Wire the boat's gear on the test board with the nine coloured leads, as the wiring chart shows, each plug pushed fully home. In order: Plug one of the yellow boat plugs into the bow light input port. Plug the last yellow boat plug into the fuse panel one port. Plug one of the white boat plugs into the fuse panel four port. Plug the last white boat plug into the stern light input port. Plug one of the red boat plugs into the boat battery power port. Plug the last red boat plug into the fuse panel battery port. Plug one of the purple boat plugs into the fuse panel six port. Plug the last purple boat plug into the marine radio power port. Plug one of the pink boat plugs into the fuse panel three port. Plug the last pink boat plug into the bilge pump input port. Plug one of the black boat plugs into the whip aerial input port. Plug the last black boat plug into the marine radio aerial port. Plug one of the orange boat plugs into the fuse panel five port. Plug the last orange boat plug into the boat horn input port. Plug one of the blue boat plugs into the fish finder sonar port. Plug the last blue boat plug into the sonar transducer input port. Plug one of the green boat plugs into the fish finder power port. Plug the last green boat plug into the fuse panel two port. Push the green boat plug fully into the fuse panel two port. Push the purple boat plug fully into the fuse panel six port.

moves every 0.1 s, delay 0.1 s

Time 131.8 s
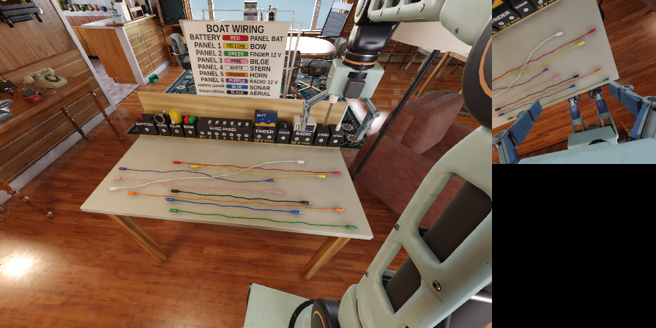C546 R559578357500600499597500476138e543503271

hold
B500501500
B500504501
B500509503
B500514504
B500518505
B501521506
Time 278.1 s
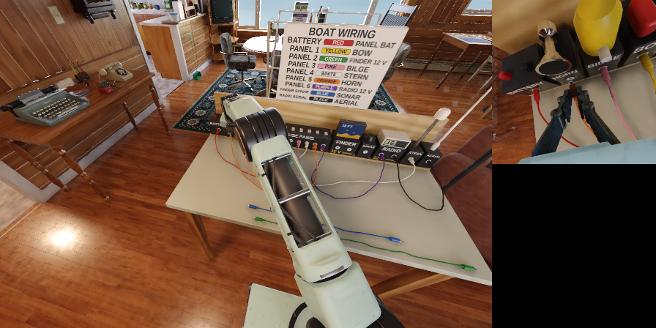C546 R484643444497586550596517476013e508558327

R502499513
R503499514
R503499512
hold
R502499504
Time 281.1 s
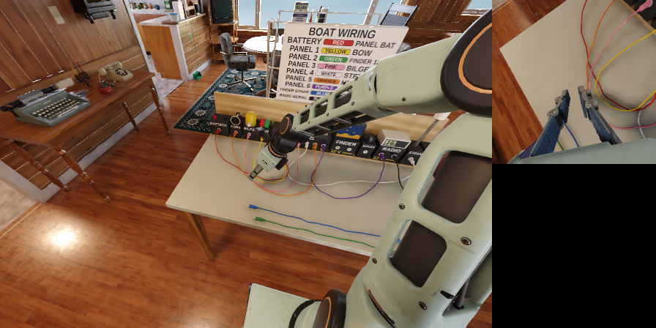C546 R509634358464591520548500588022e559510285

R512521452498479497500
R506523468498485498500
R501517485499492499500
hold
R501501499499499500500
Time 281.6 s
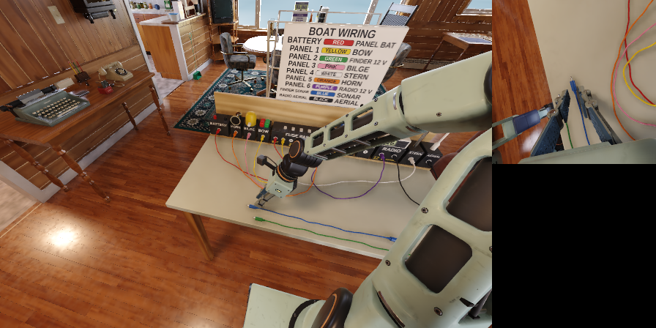C546 R512643343464593510526499596022e564511284

hold
R500500501
R498506501
R495514502
R493519502
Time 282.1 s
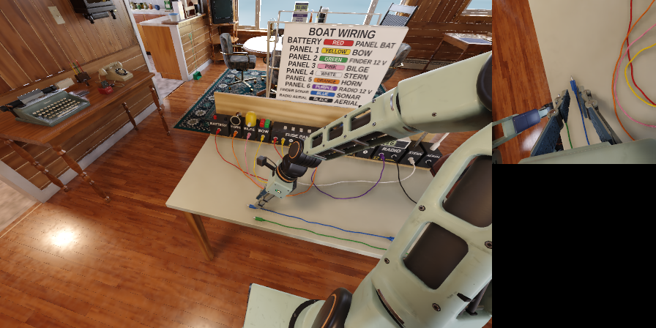C546 R512645343464593509526500597022e565513288

R493519502
R494516501
R495512502
R497507501
hold
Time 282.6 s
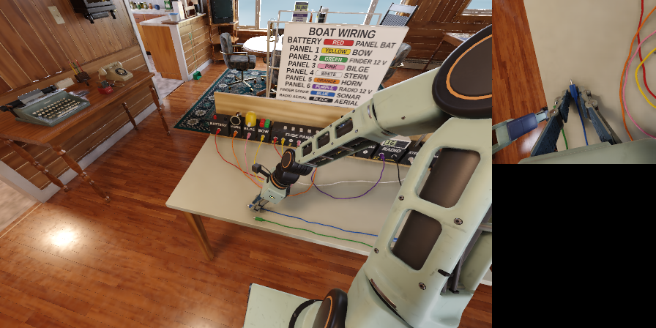C546 R509653344464593509526500597022e565517295

R500500500500499500500
hold
R500500500500500500486
hold
hold
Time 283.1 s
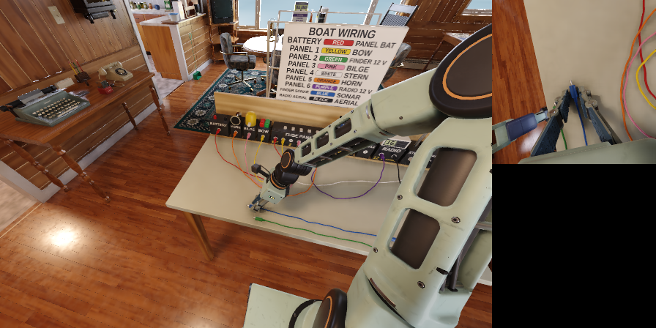C546 R509653344464593509525500597016e565517295

hold
hold
R503490504500502500500
R506476510500505500500
R518467517500510500500
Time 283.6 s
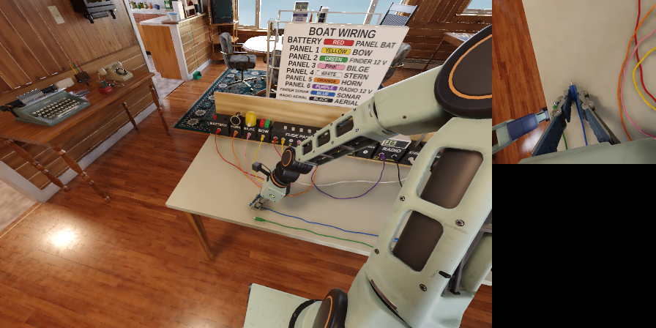C546 R510648346464593511529500596013e564515292

R531464522500515500500
R543467526500518501500
R550474527500520500500
R556480528500522500500
R557485526500522500500
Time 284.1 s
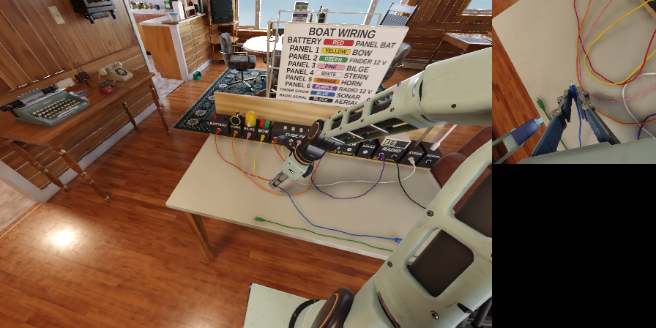C546 R533633360470593522559501580013e564509279

R559489526500523499500
R560492526500524499500
R559495526500524499500
R559497525501524499500
R560499525501524499500
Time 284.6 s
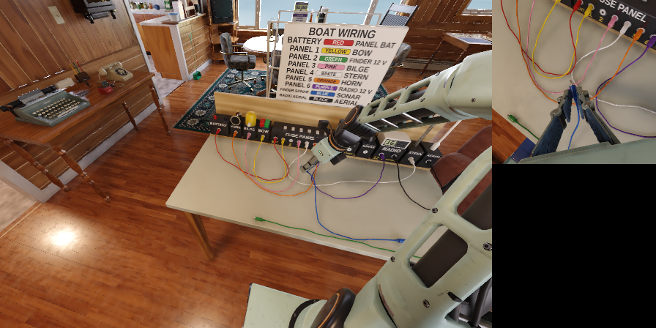C546 R565629374482593532588501548013e568511281

R560501525501524499500
R560504526500523499500
R559505526500523499500
R559508526501523499500
R556511526501521499500
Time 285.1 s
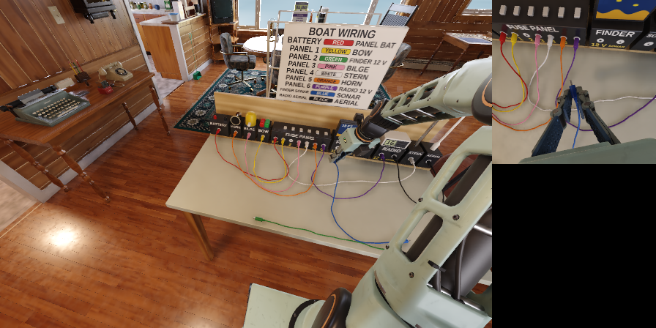C546 R597631388497593537600501506013e574519292

R554516528501520499500
R550520528500518499500
R537522525501514499500
R522522520501510499500
R509516512
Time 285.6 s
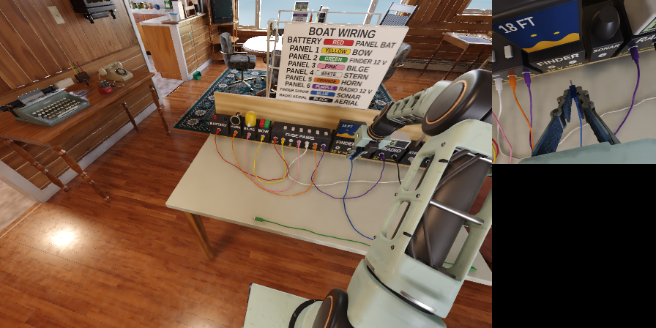C546 R620641401508593536597501477013e579534307

R501507505501502499500
hold
hold
hold
hold
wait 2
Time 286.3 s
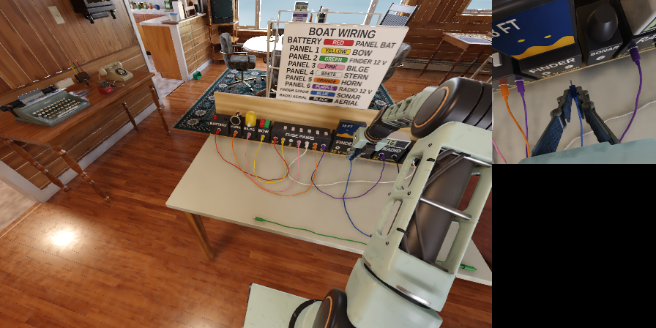C546 R620643402509593536597500475013e579535308

hold
R503500505
R505500511
R506500514
R505500513
R505499512
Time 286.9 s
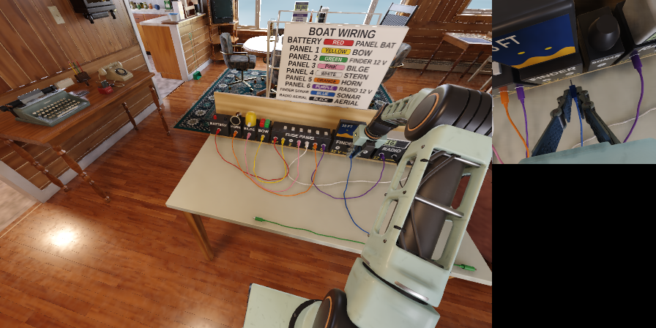C546 R622642408509593536597500475013e580540311

R503500511
R503499511
R502500511
R503499513
R503499513
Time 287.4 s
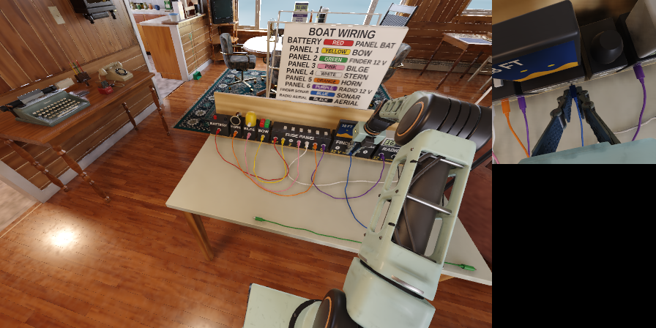C546 R624642412509593535597500475013e581545315

R503499512
R502499508
R501499505
R501500502
R500500502
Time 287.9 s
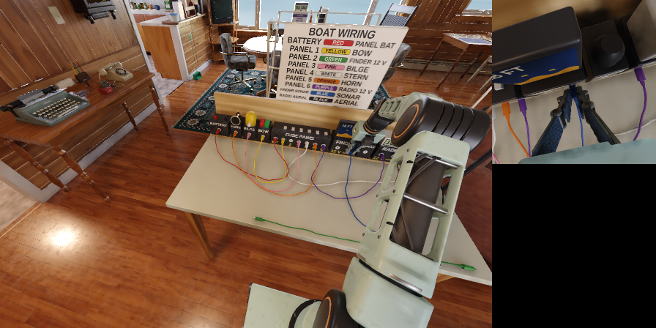C546 R624642413509593535597500475013e581545315

hold
R500499502
hold
R500500500500500500500
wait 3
R500500500500500500514
R500500500500500500509
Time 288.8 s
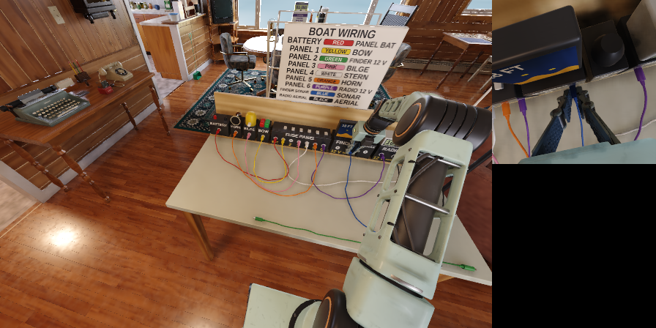C546 R624642413509593535597500475013e581545315

hold
hold
hold
R499489494501502500500
R498475486501505500500
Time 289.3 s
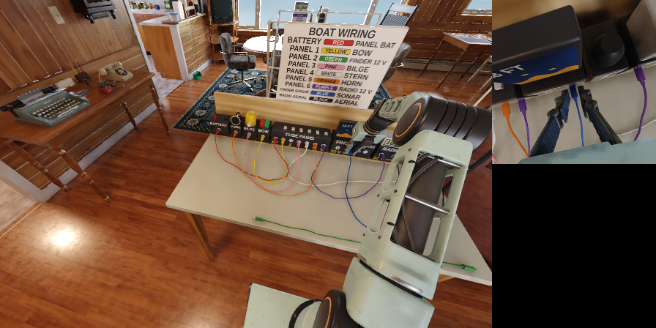C546 R623641411509593536597500474022e580543314

R499467469500513499500
R499470452500521500500
R499475442500526500500
R500481439499528501500
R501486440499529501500
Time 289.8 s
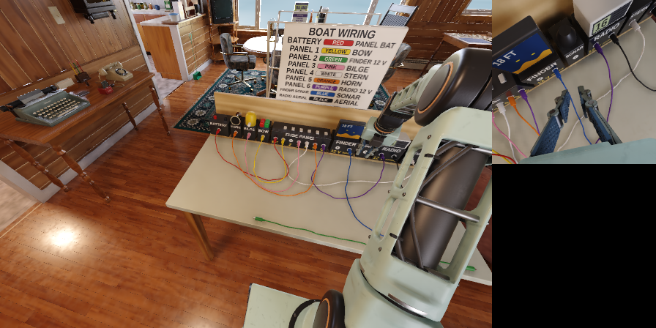C546 R623626387523592531580500440022e566521300

R502489441499528500500
R501492441499528500500
R501494443499528501500
R502496442498529501500
R503497441498529500500
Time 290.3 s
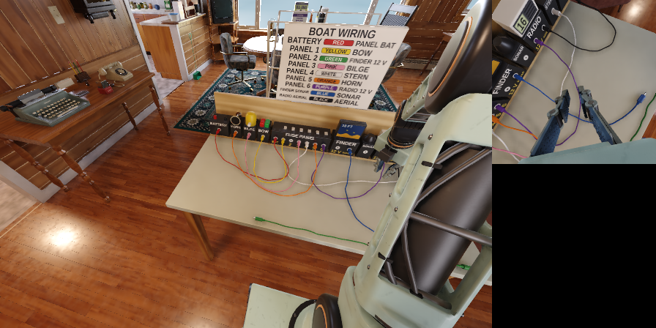C546 R624622355534593516539501408022e552510288

R503499442499528500500
R503501438499529500500
R504506437498528500500
R504511440498526500500
R505515453499521500500
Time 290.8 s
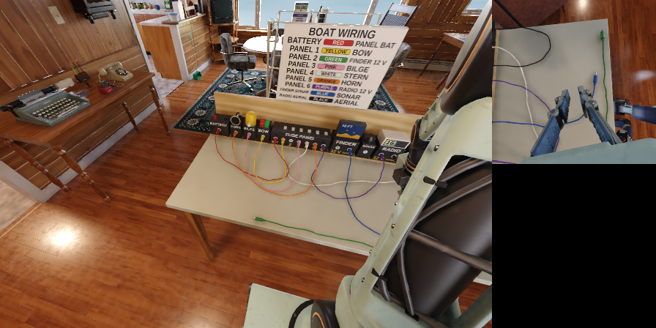C546 R626624323537593496489500401022e547506279

R505518468499515500500
R503514483499509500500
hold
R500501500
hold
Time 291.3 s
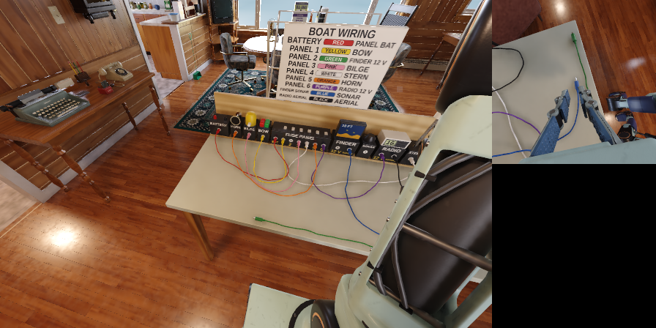C546 R627629314536593490474500403022e548507282

hold
R502510499500502500500
R503524498500504500500
R504533498500506500500
R505535497500506500500
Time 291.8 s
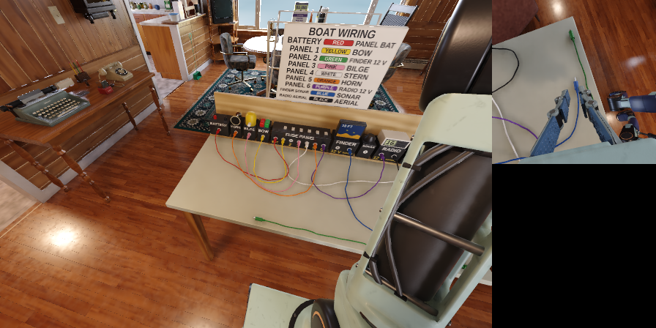C546 R628638313536593488469500405022e550511290

R505533496500506500500
R506529496500505500500
R506523497500503500500
R506518498
R504511498501501500500
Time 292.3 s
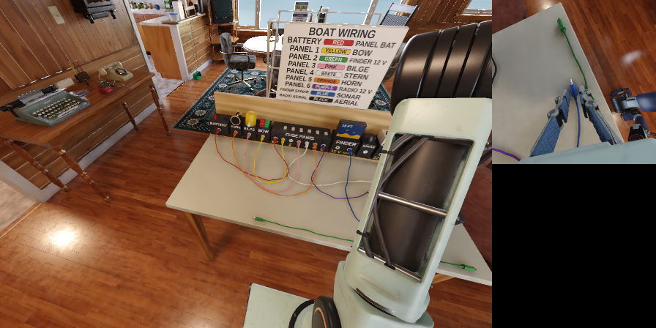C546 R631653311535593485462499408022e556519302

R501504499
hold
hold
R500500500500499500486
hold
R500500500500500500500
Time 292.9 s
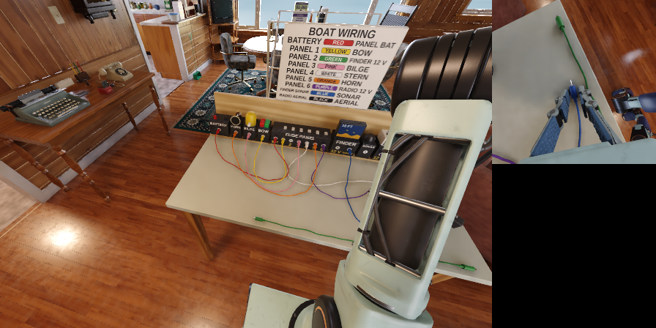C546 R632654311535593486462500408022e557520302

hold
hold
hold
hold
hold
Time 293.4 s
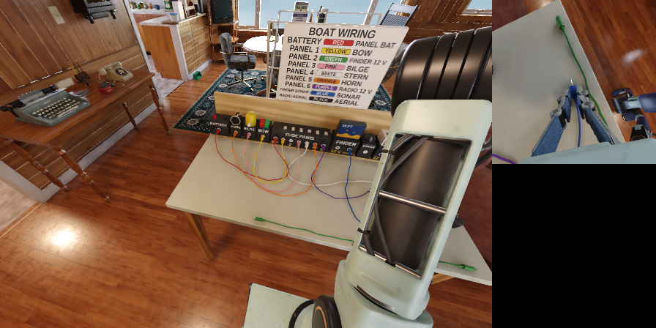C546 R632654311535593486462500408013e557520302

R501495502500498500500
R502483508500494500500
R502472518500489500500
R503468530500482500500
R504469539499476500500
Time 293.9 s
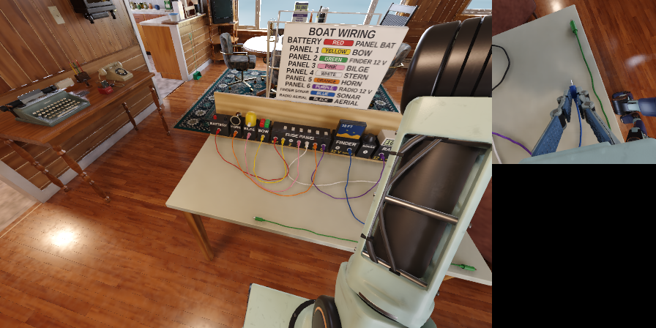C546 R633643319537593492478500402013e555515295

R504475543499475500500
R504480547500474500500
R503486546501473500500
R503489546501473500500
R502492544501474500500
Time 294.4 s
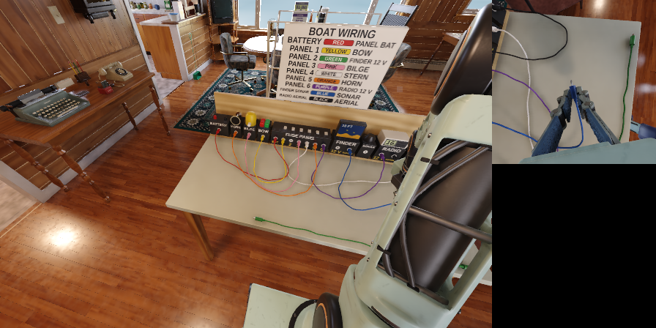C546 R634633343536593509527499404013e559513291

R502494545500474500500
R502497544501474500500
R502499546501473501500
R503501546501474501500
R503503547501474500500
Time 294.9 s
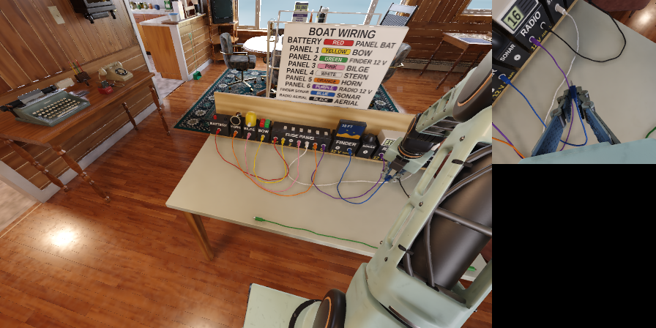C546 R635632368527593525569500428013e571518293

R502506547501474500500
R502510547501474500500
R503515548501475500500
R504519543501478500500
R504521532501483500500
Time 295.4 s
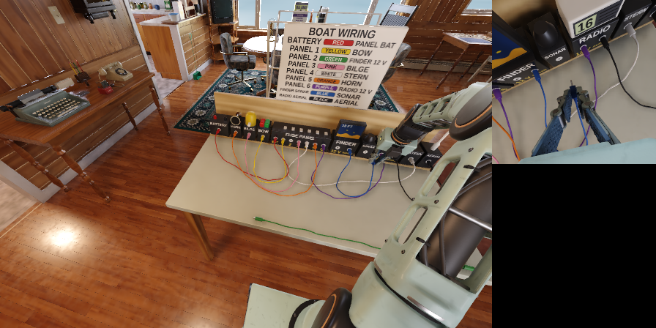C546 R637638393512593534594500466013e587534301

R503519520501489500500
R501510508
hold
hold
hold
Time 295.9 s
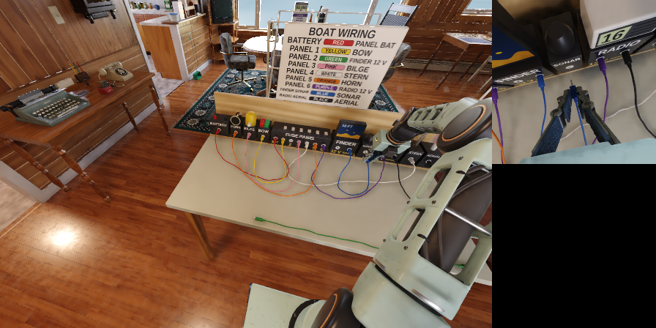C546 R638642398509593536597500476013e591541304

R500501500
hold
R502500505
R505500510
R506500513
R505500513500500499500
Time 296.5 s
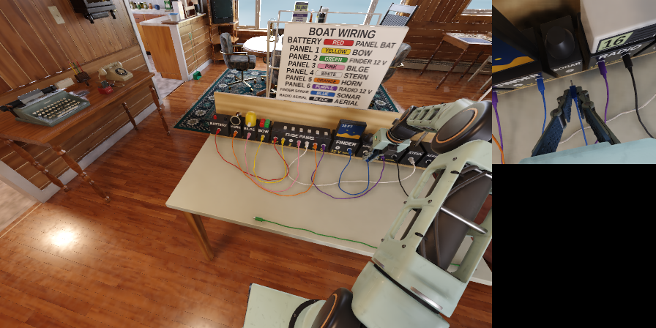C546 R639642402508593536597501476013e592544306

R504499512
R503500512
R503500511
R502500510
R503499512
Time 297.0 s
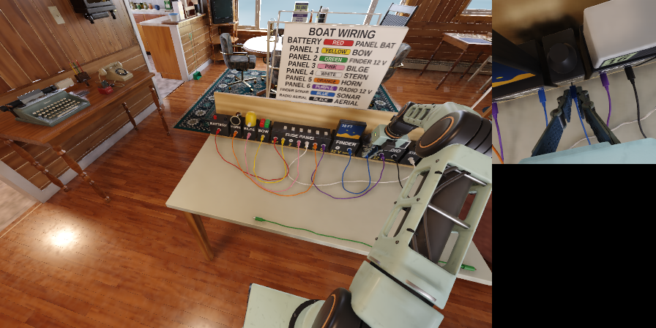C546 R641642407509593535597500476013e592550311

R503499513
R502499513
R501499508
R501499505
R500499502
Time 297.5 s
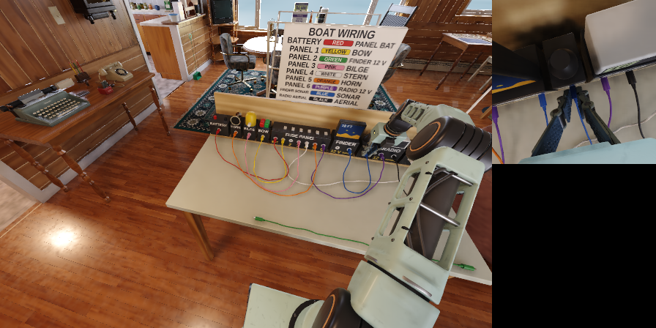C546 R641642409509594534597500475013e592553313

R499499501
hold
hold
R499499502501500500514
R499499502501500500509
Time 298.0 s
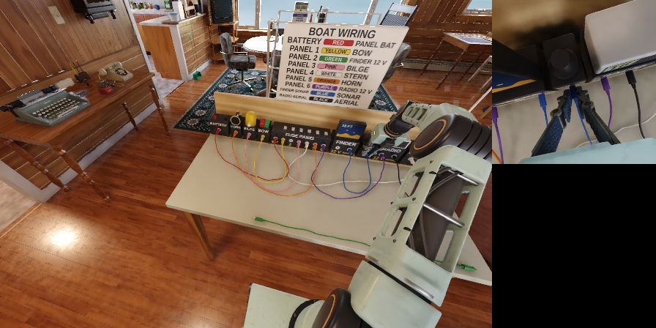C546 R641642409509593536597500475015e592552311

hold
hold
R501500499
R500490493500501500500
R499477485500504500500
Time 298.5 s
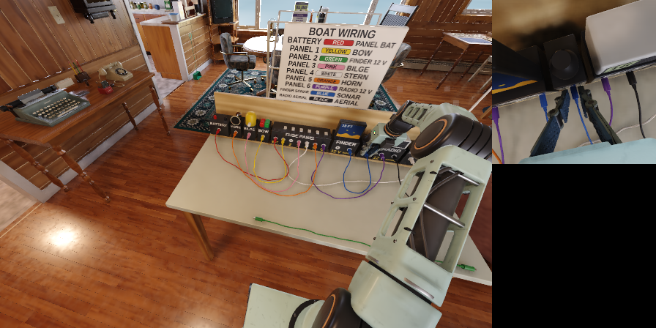C546 R641641408510593536597500475022e591550310

R502472468500510500500
R506477452500517500500
R510483440500521501500
R511489438500523501500
R513494436499525500500
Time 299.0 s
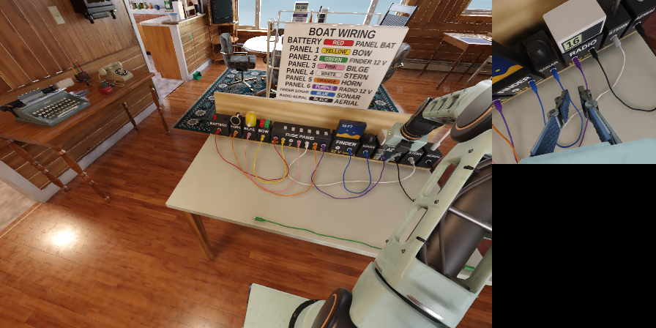C546 R645630383520592532585500447022e583527296

R513496435499526500500
R512498437499526501500
R513501437499526501500
R514503436499527500500e487487487
R514503437499527500500
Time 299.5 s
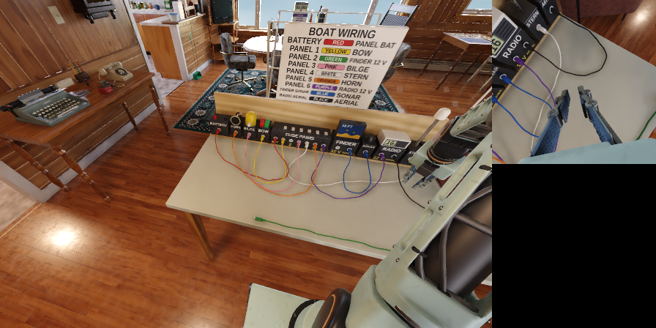C546 R652629348533593519549501413022e574516286

R514505437499527500500
R513507438499526500500
R514509437499526500500
R515511438499524500500
R515515440499523500500
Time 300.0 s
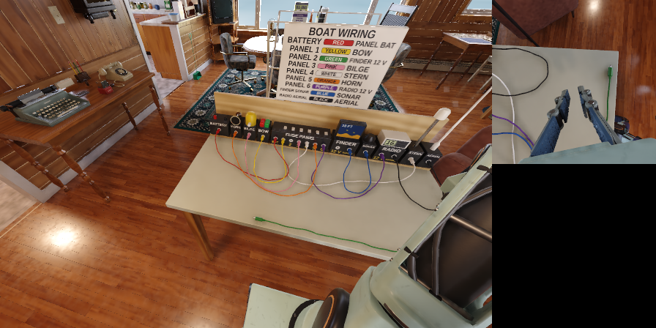C546 R660633314538593502503500400022e571513283

R515518443499521500500
R512520458499516500500
R509520473499512500500
R505514486500507500500
hold
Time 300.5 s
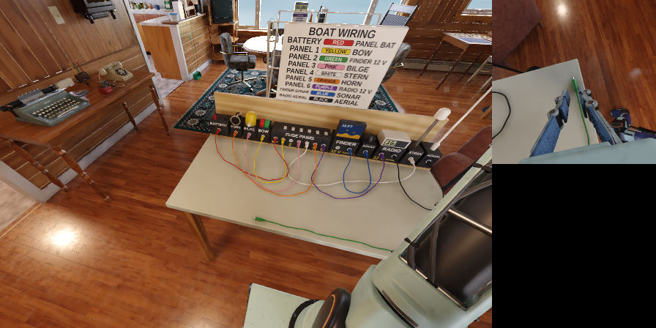C546 R665643294536593491475500403022e577517286

hold
R500500501
hold
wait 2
R501500500
hold
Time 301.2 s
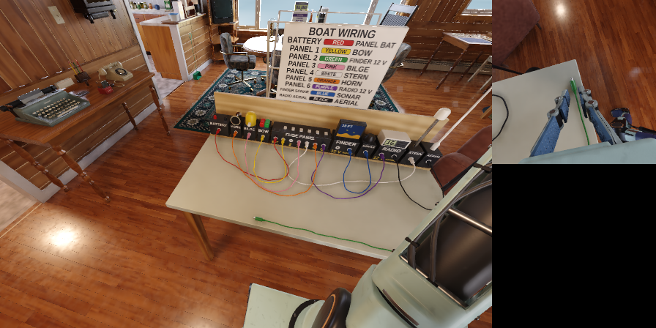C546 R666643294536593491475500403022e578518286

hold
hold
R503509500
R506517499
R508520499
R507517498
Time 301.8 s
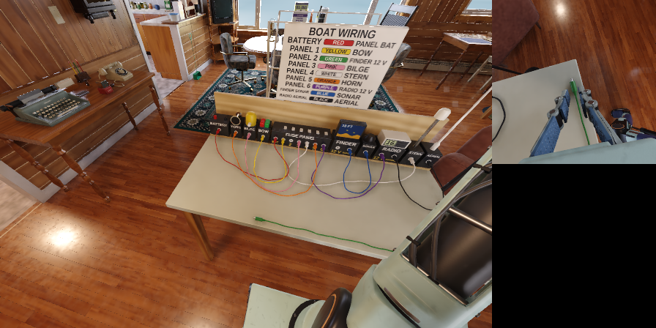C546 R667648293536593491475500403022e582521288

R506515499
R504511499
R502506499
hold
hold
